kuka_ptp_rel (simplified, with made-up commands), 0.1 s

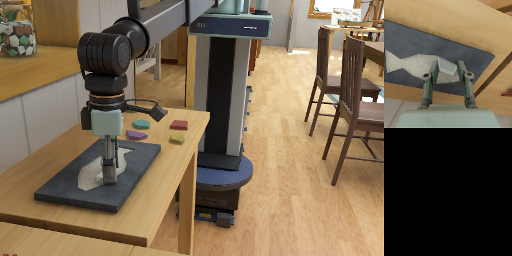R joints 5 80 298 255 0 -80 -114, 1046 -81 34, 0 0 -100, 94 33 0, 41. Torso joints 639. Camera 1594 184 357, -92 -17 -36, -20 98 4

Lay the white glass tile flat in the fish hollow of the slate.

PTP_REL {A1 0.00, A2 -0.04, A3 0.0, A4 0.1, A5 0.00, A6 0.07, A7 -0.50}
GRIP(51.4)
